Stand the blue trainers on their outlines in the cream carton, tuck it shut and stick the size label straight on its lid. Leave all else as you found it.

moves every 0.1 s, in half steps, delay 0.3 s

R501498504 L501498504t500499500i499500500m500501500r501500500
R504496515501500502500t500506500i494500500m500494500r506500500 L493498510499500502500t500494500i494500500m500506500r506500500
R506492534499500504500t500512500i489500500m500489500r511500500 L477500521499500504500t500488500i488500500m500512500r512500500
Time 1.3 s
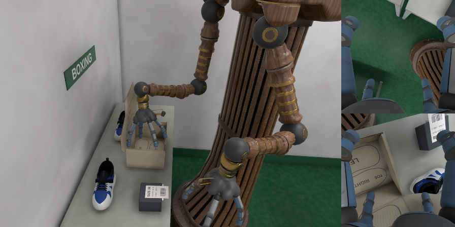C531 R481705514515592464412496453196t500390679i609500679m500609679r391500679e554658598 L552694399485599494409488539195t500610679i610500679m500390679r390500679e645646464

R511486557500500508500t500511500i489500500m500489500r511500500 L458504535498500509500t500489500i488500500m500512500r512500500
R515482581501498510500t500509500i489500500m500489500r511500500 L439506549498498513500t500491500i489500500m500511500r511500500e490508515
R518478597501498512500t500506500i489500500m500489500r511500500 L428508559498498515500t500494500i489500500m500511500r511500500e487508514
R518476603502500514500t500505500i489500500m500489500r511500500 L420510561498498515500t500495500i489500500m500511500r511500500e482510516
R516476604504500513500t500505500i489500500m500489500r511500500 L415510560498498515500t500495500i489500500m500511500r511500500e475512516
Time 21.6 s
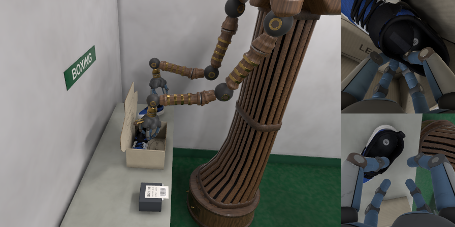C531 R493718664518598497566485426060t500460679i540500679m500540679r460500679e584656656 L479738564492600504402492518004t500518679i512498680m501495677r493504678e588648562

R501498498
hold
R504502499t500503500i497500500m500497500r503500500 L504502499t500472481i459502467r537496469
R504516499500502500500t500505500i495500500m500495500r505500500 L504500501t500480487i471502477m499523481r525496480
R504534499500504500500t500505500i495500500r505500500 L505500503t500497495i495502492m499498495r500496494
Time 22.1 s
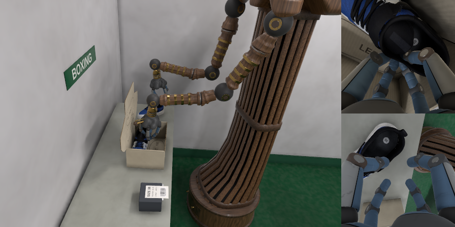C531 R494718663518598499572486432060t500460679i540500679m500540679r460500679e585656656 L479738564492600504402492518004t500518679i512498680m501495677r493504678e587648562

R504542501t500505500i495500500m500495500r505500500 L504498505t500508500i514502499m499479502r481496501
R504542501500502500500t500505500i495500500m500495500r505500500 L502492506t500510500i517501500m500479503r480497502
R504538499501502502500t500505500i495500500m500495500r505500500 L503476503t500510502i520501503
R504536499t500505500i495500500m500495500r505500500 L504460499t500505501i516501503
R504534499t500505500i495500500m500495500r506500500 L505448496t500501500i508501501
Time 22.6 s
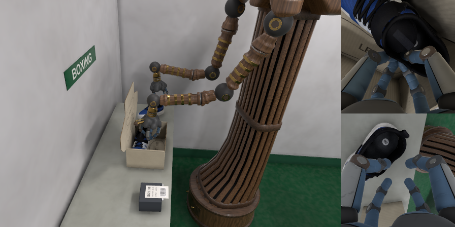C531 R494725663519598499570486430050t500466679i535500679m500535679r465500679e585656657 L480738564492600504402492518012t500521677i513500676m500489675r489502675e588648562

R502532499t500505500i495500500m500495500r506500500 L507438496t500499500i499500500
R501530498t500505500i495500500m500495500r506500500 L512422490i496500500
R501528498t500505500i494500500m500495500r506499500 L516406485500504500500t500499500i495500500
R502516499t500505500i494500500m500494500r505498500 L518404470499514502500
Rt500505500i494500500m500494500r505498500 L519410457497524505500
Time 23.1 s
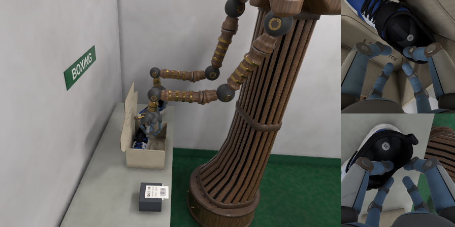C531 R494735663519598499570486430035t500474679i528500679m500528679r473501679e585656657 L480727564492600504402491518037t500529679i533500679m500472679r472500679e591650562

R502500501t500501500i494500500m500494500r506497500 L516420449496532507500
Rt500500499i493500499m500494499r507497499 L513426446496536507500
Ri492499499m500494500r508497499 L509430445494536508500
Ri492499499m500494500r509498499 L507434446492536509500
Ri493499499m500495500r508498499 L504436451492536509500
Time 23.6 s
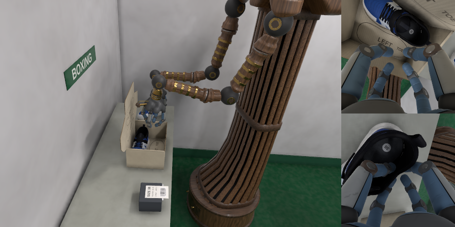C531 R494739662518598499570486430022t500479680i521501680m500520679r478503680e585656657 L484703556487599504407487534037t500529679i528500679m500472679r472500679e596652558

Rt500501500i492499499m500494499r509498498 L502438451492536509500
Ri492499499m500494500r509498499 L499442452490534507500
Ri493499499m500494500 L497446455490534507500
Rt500506497i490500494m500492495r510499494 L496450457490534507500
Rt500517491i474500482m500476483r524500482 L496454459490534507500e479492500
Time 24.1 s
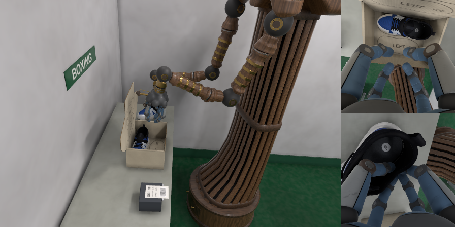C531 R494739663518598499570487430016t500477679i513501680m500513679r486502680e585656657 L485685542480598503425483564037t500529679i528500679m500472679r472500679e596653554

Rt500526484i462500469m500464470r536501470 L493456462488534508500
Rt500528482i459500466m500460467r536502469 L492460467490530507500
L494470473491522505500
Ri461501468 L497480482492516502500
L500490492496508501500
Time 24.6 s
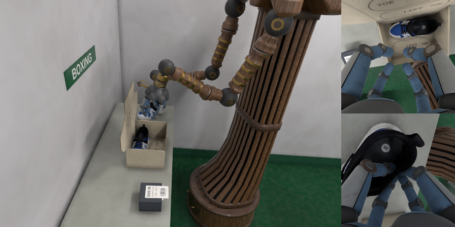C531 R494739663518598499570487429010t500480678i509499679m500509679r494497677e585656657 L483671531474596501452486586037t500529679i528500679m500472679r472500679e592651553

hold
hold
hold
R504480499 L500492494498506501500
R504462499499502496500 L496484487495514504500
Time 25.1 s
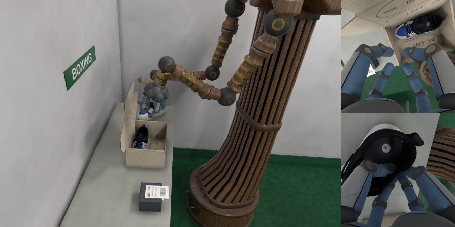C531 R494739663517599500570488429009t500480678i508499678m499509678r495496676e586656657 L482667526471596500463489592037t500529679i528500679m500472679r472500679e589650552

R501452498499508498500 L493476477491522505500
R499450496500516500500 L492470471489530505500
R498448492500526500500t500524485i464502472m501465472r532503474 L489468470487534506500
R499450488500534500500t500524484i463502470m501464470r533503473 L486470473487534506500
R499452482501536502500t500526483i462502468m501462469r535503471 L486472473487534506500
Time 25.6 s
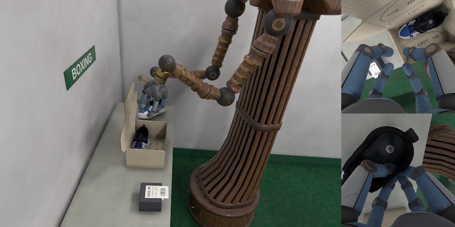C531 R494732662518598499566487426008t500481678i508498678m499509678r495497676e586656657 L480663523469595499476494597037t500529679i528500679m500472679r472500679e588650551

R497456476501536502500 L486472473487534506500
R499458467501536502500 L484474473487534506500
R499460461501536502500 L484478473487534506500
R499460454501536502500 L484478475487534506500
R498462451501536502500 L486480479487534504500
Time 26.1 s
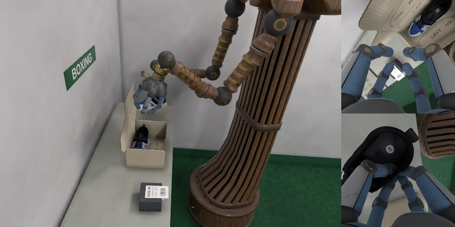C531 R493719657515599494540488409008t500481678i508498678m499509678r495497676e587656657 L475655515464593498509505599037t500529679i528500679m500472679r472500679e583648548

R498464444501536502500 L486482479487534504500
R499464438501536502500e496498480 L484484480487534504500
R499464432501536502500 L484486480487534506500
R498466423501538502500 L484488480489534505500
R498468421501538502500 L484488480488534503500
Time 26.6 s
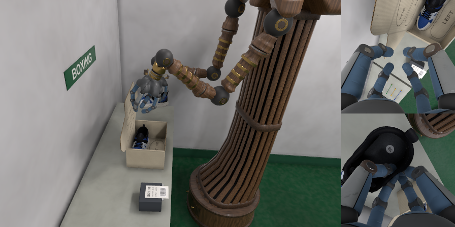C531 R492709644511599490506489401008t500481678i508498678m499509678r495497676e587657656 L470650509459591499540518590037t500529679i528500679m500472679r472500679e578645544

R497466420501536502500 L482488482488534503500
R498468413500536500500 L483490484488534503500
R496470409500536500500 L485494484488536503500
R496470407502536501500 L485494484490536503500
R497470405502536501500 L485496484490534501500
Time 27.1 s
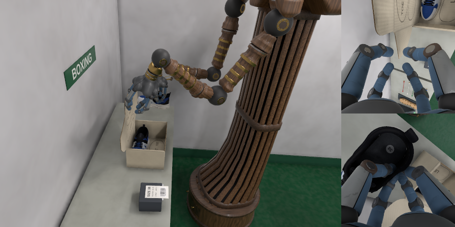C531 R491701622506599488472490405008t500481678i508498678m499509678r495497676e587656651 L464647504457590503566529569037t500529679i528500679m500472679r472500679e573643539

R496474401501536502500 L485498486490536501500
R494476400501536502500 L485500484490536501500
R494476400501538502500 L483502486492536500500
R492478400501538502500e479480435 L484504488492536500500
R492480400500536500500 L486504487494536500500
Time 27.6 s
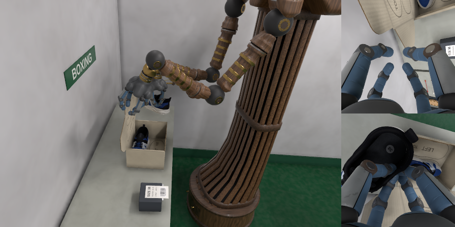C531 R488694596501599488441491420008t500481678i508498678m499509678r495497676e582654641 L459647500458590509585536539037t500529679i528500679m500472679r472500679e568639534

R490482403500536500500 L488506487494536500500
R488486408501536502500 L487508485494534500500
R486492410501536502500 L488512487493536498500
R485496413501536502500 L486514489495536497500
R482500418500536500500 L488516489495536497500
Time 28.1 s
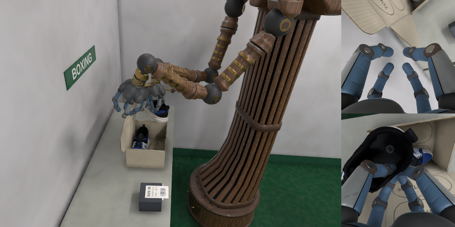C531 R485689568496599489417491445008t500481678i508498678m499509678r495497676e577648625 L454649496463591517593537505037t500529679i528500679m500472679r472500679e563635527

R480508425500536500500 L490520488496536495500
R478514433501536502500 L492524486496536495500
R479518444501536502500 L492528486496536495500
R478522454500534500500 L492532486498536494500
R482520468498524501500 L494536485500534492500
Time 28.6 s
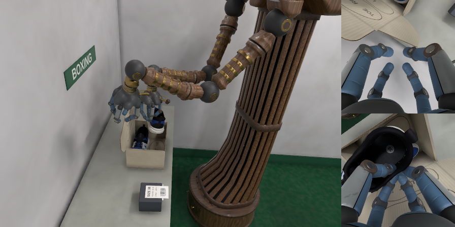C531 R479691544493599492403492477008t500481678i508498678m499509678r495497676e571639609 L451655492474593524590533472037t500529679i528500679m500472679r472500679e557628520

R487514483498516501500 L495540483499534490500
R494506495 L499546482499534490500
R501500502500502500500 L501548483500530492500
L504540486500522494500
L506526492498516494500
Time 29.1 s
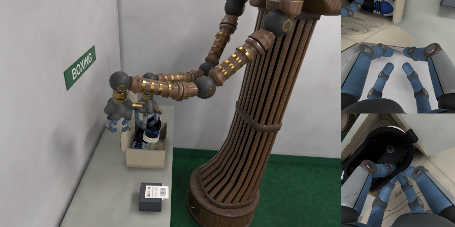C531 R474696534492599494400492501008t500481678i508498678m499509678r495497676e566631600 L449666486491595530577526442037t500529679i528500679m500472679r472500679e550618511

L505512496
hold
hold
L503496503500500500500
hold
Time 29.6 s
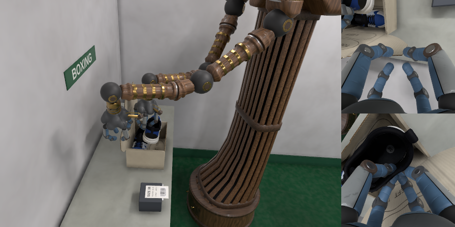C531 R474696534491599494400491501008t500481678i508498678m499509678r495497676e566631600 L449674483501595531568522430037t500529679i528500679m500472679r472500679e544609505

R501496504
hold
hold
R504496505 L504496505
R502496508 L502494508
R500496508
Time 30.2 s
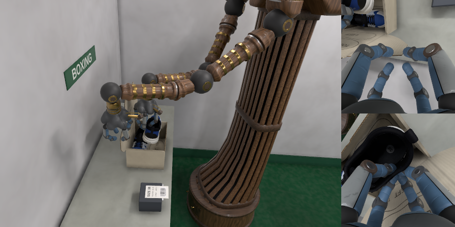C531 R474696534491599494400491501008t500481678i508498678m499509678r495497676e566631600 L449674483501595531568522430037t500529679i528500679m500472679r472500679e544609505

L504496505
hold
hold
R503508503500498494500
R506522505500494487500e475474484
R512546505500494487500
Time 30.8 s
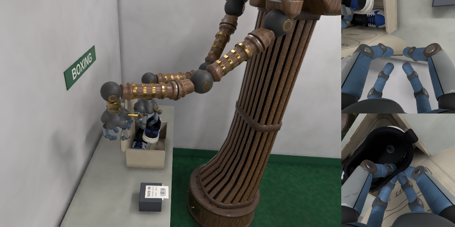C531 R474696535491599494400491501008t500481678i508498678m499509678r495497676e566631600 L449674484501595531569522430037t500529679i528500679m500472679r472500679e544609506

R517564501499494490500
R518572505
R516568504
R514566504
R512562505
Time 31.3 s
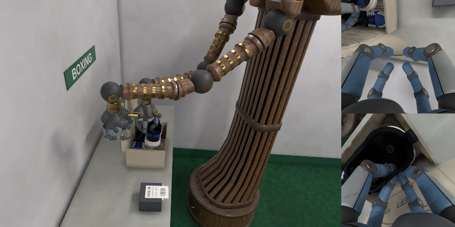C531 R476707535500600494400500496008t500481678i508498678m499509678r495497676e563629599 L449674484501595531568522430037t500529679i528500679m500472679r472500679e544609506

R510558505
R507552504
R506544505
R504536507500500500500
R504532507
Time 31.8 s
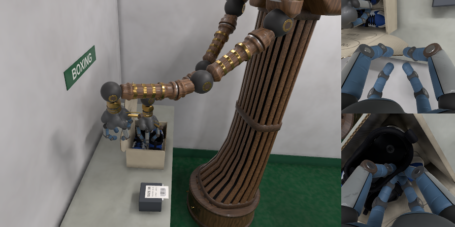C531 R479726535501600494400500496008t500481678i508498678m499509678r495497676e560629600 L449674484501595531568522430037t500529679i528500679m500472679r472500679e544609506

R504526507
R506520505
R503512503
R503504503
hold
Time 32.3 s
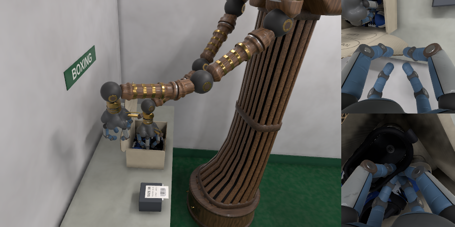C531 R479737536501600494400500496008t500481678i508498678m499509678r495497676e555626600 L449674484501595531568522430037t500529679i528500679m500472679r472500679e544609506

Rm501462468
hold
R506498505t500524484i462501469m501463469r534503472
R505496503t500517488i474501479m501474479r522503481
R504494501t500502497i499501494m501499494r497503496
R504494499t500492501i518501500m501517500r479503502
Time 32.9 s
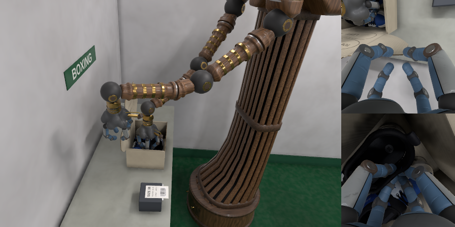C531 R479739536501600494400501496008t500482677i508499678m499509678r495497676e553623600 L449674484501595531568522430037t500529679i528500679m500472679r472500679e544609506

R501490498t500490502i520501502m501518502r476503504
R502476499t500490502m500515503r474502506
R504464505t500495501m499512503r483500503
R504454507t500499500m499508502r496500501
R500446508t500501500m500502500r503500500 L504496505
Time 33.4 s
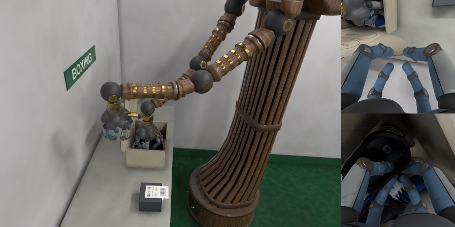C531 R479738534501600494400501496028t500473678i523500678m501521677r477500677e551622599 L449674483501595531569522430037t500529679i528500679m500472679r472500679e544609506

R494432508
R491420513t500501500m500498500
R498414521497498503500e527520507
R506414534493496506500m500499500e540532517
R515420544492494509500
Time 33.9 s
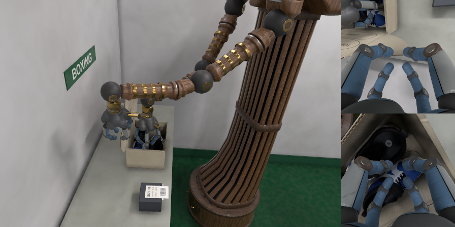C531 R478723535500600494400500496039t500471679i528500679m500530679r471500679e560629601 L449674484501595531568522430037t500529679i528500679m500472679r472500679e544609506

R523430552491492511500
R526434559489490514500
R521430565488488516500
R515430564488486516500
R508436564489486514500
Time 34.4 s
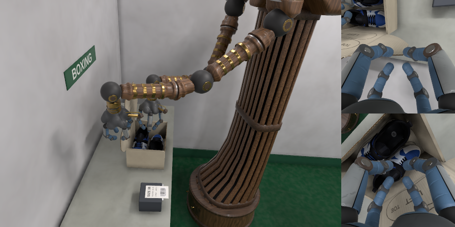C531 R481702545492599486401491491037t500471679i528500679m500528679r472500679e573640609 L449674484501595531568522430037t500529679i528500679m500472679r472500679e544609506

R503448553491488511500
R501464539492490509500
R501480525
R501490510499498502500
hold
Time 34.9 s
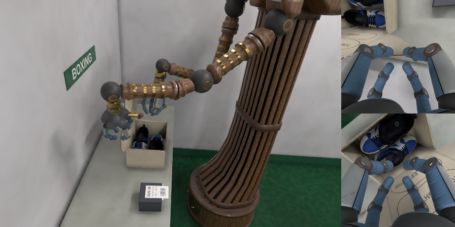C531 R483685560481595474405476481037t500471679i528500679m500528679r472500679e583650626 L449674484501595531568522430037t500529679i528500679m500472679r472500679e544608506

hold
R500498506
R490492515499496502500
R481484528496492507500
R472470548494486514500
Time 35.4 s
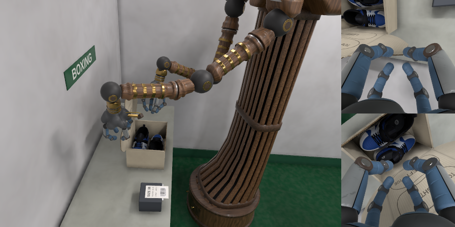C531 R483684562480594473406474480037t500471679i528500679m500528679r472500679e584651629 L449674484501595531569522430037t500529679i528500679m500472679r472500679e544608505

R469458565492482517500
R477452578492482517500
R485450586496482514500
R488450587498480509500
R482456589502480506500
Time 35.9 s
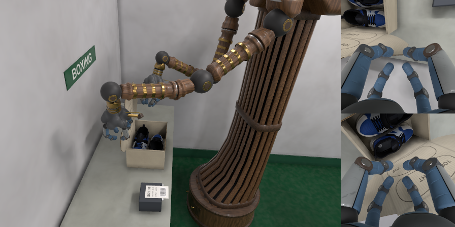C531 R476676573474590466412463471037t500471679i528500679m500528679r472500679e584652634 L449674484501595531568522430037t500529679i528500679m500472679r472500679e544608506

R471466588504480501500e459486481
R459478587505480496500
R447496582507478490500
R441512578511480486500
R442526567512482484500
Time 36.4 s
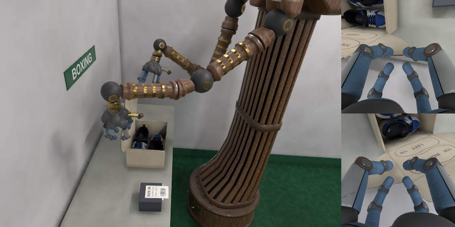C531 R470665597475589461421458455037t500471679i528500679m500528679r472500679e580653638 L450674484501595531568522430037t500529679i528500679m500472679r472500679e544608505

R450536556513482482500
R464532540510486485500
R478524525508492491500
R491512511505498496500
hold
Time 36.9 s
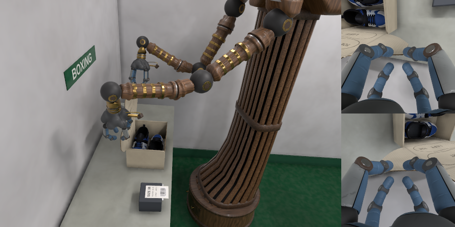C531 R456671615496594467427474437037t500472679i528500679m500528679r472500679e558644633 L449674484501595531569522430037t500529679i528500679m500472679r472500679e544608506

hold
hold
hold
hold
R502500501
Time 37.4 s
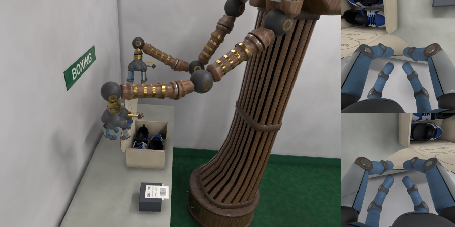C531 R454674617499595469427478435037t500471679i528500679m500528679r472500679e553641633 L449674484501595531568522430037t500529679i528500679m500472679r472500679e545609506

R502500501
R502500501
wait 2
R503516497t500505500i495500500m500495500r505500500 L504514507t500495500i495500500m500506500r505500500
R504534493 L506532513501500502500
R505542490t500505500i495500500m500495500r505500500 L505544517t500495500i495500500r505500500
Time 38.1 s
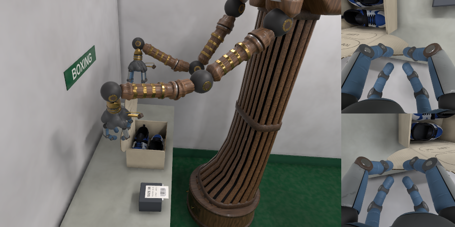C531 R454674616499595469427478435037t500472679i528500679m500528679r472500679e553641633 L449674484501595531568522430037t500529679i528500679m500472679r472500679e544609506

R505544488t500505500i494500500m500494500r505500500 L503542518t500495500i494500500m500506500r505500500
R502542487t500505500i495500500m500495500r505500500 L503538518t500495500i495500500m500506500r505500500
R501532489t500505500i494500500m500494500r505500500 L504532515t500495500i494500500m500506500r505500500
R503516495t500505500i494500500m500494500r506500500 L505516509t500495500i494500500m500506500r506500500
R502504501t500505500i494500500m500494500r506500500 L504504505t500495500i494500500m500506500r506500500
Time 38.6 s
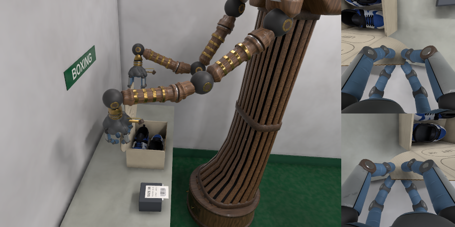C531 R454684614500595469427479435024t500478679i522500679m500522679r478500679e556643634 L450684487501595531568522431023t500522679i522500679m500479679r478500679e545611507

Rt500505500i494500500m500494500r506500500 Lt500495500i494500500m500507500r506500500
Rt500506499i494500499m500493499r506500499 Lt500494499i493500499m500507499r506500499
Rt500506500i493500499m500498499r506500499 Lt500499499i498500499m500502498r506500499
Rt500502499i496500498m500495497r504500498 Lt500496497i493499496m500508495r506500496
Rt500506496i490500494m501489493r510499494 Lt500492495i488499492m500513492r511500493
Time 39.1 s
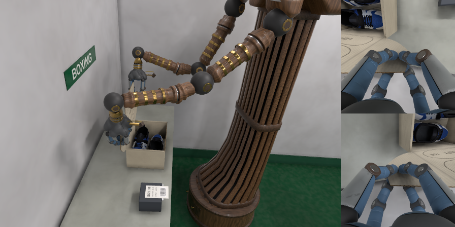C531 R454688612499595469427478435010t500486679i514500680m500515680r485500680e557643634 L450688488501595531568522431008t500515680i515500680m500486681r485500680e546611508

Rt500509493i486500490m501483490r515499490 Lt500489494i483499490m501517490r515500490
R506498500500504500500t500510493i484500490m501483490r516499490 L507496502500498500500
R513496500500510500500i485501491m501484491r515499491 L513494502500490500500
R521496500500520500500t500509495i486501492r514499492 L522494504500480500500i485499492r514501492
R529498500500528500500m501485492e534514494 L531496506500472500500
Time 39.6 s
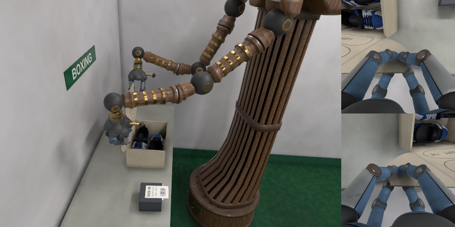C531 R454688612499595469427478435005t500488678i512499679m499513679r488501679e557643634 L450688488501595531568522431005t500513678i512501679m500488679r488500678e546612508

R536498496500534500500 L538496508500466500500
R537498491500536500500 L538496510500464500500
R535498490500536500500 L537496512500464500500
R534500488500536500500 L534498515499464498500i486497491m502514492r515501491
R533500484498536501500 L533500520501464498500
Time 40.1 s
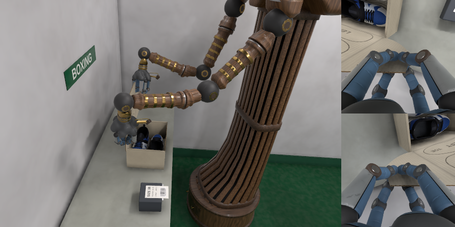C531 R460688611492595471414478455004t500488678i512498679m500511679r488500679e566647634 L456688489493595530583522449004t500513678i512502679m499489679r487500679e555624512

R532500482498538501500t500510494i486503491m501487492 L531498522502462499500
R532500480500538500500 L532498524500462500500
R531498476499536498500 L531498526500464500500
R528498475498536501500 L529498527502464499500
R528500475500536500500 L527498528502464499500
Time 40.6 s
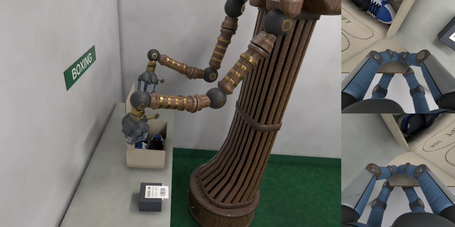C531 R468688608481595476403478488004t500488678i511499678m499512679r487500679e579653639 L465688492483595526596522481004t500512678i512501678m499489679r487500679e568637520

R526500474500536500500 L525498530500464500500
R523498472500536500500 L524496533500464500500
R521498471498536501500 L522496533500462500500
R518498470498536501500i487502492m502486492r515498491 L518498534500462500500
R518500468500536500500 L519498536500464500500
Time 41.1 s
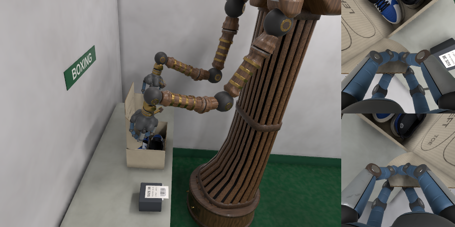C531 R475688600474595483405478522005t500488678i511499678m499512679r488500679e587655642 L472688499475595519596522515004t500512678i512501678m499489679r487500679e580646528

R517502466501536502500 L519498536501464502500i486497492m503515491
R518504468499536504500 L516502535502464506500
R518506468498536507500 L519504536502466508500r516502490
R522512469499534511500 L523510535503466512500
R527518471499530517500 L526516532503468516500
